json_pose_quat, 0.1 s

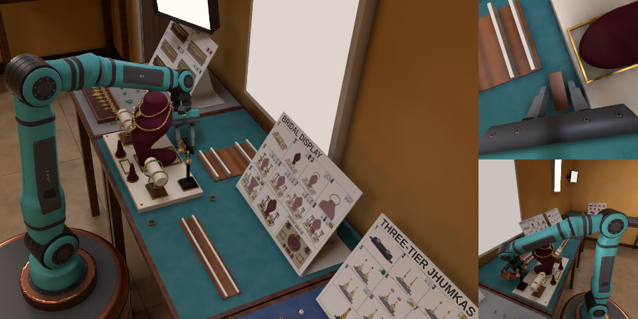R 515 270 25, 9 -41 -91, -98 -22 0, 39. Camera 473 -1267 1125, 12 79 -60, 99 -11 6
{"arm": {"position": [0.515, 0.270, 0.025], "rotation": [0.137, 0.762, -0.610, 0.168], "gripper": 0.039}}

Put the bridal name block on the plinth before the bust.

{"arm": {"rotation": [0.135, 0.762, -0.610, 0.170]}}
